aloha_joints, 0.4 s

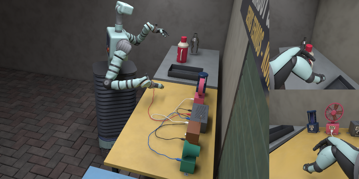R joints -29 20 32 126 91 -66 37, 296 -381 80, 36 67 -64, 88 -48 0, 31, tips 13 9 104, 13 70 105, 5 36 62. L joints 48 38 -18 131 60 -121 154, 519 147 350, 60 -60 -53, -71 -71 0, 32, tips 13 -9 104, 12 -70 105, 5 -37 62. Torso joints 284. Base. Camera -270 -2039 1033, 18 85 -49, 98 -21 1
[0.836, 0.662, -0.307, 2.287, 1.049, -2.104, 2.682, 0.39, 0.013, -0.009, 0.104, 0.012, -0.070, 0.105, 0.005, -0.037, 0.062, -0.511, 0.350, 0.559, 2.198, 1.595, -1.151, 0.648, 0.39, 0.013, 0.009, 0.104, 0.013, 0.070, 0.105, 0.005, 0.036, 0.062, 0.284, 0.000, 0.000, 0.000]

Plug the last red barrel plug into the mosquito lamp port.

[0.836, 0.662, -0.307, 2.287, 1.047, -2.103, 2.682, 0.39, 0.013, -0.008, 0.104, 0.012, -0.070, 0.105, 0.005, -0.037, 0.062, -0.476, 0.393, 0.363, 2.160, 1.755, -1.264, 0.430, 0.39, 0.013, 0.009, 0.104, 0.013, 0.070, 0.105, 0.005, 0.036, 0.062, 0.284, 0.000, 0.000, 0.000]
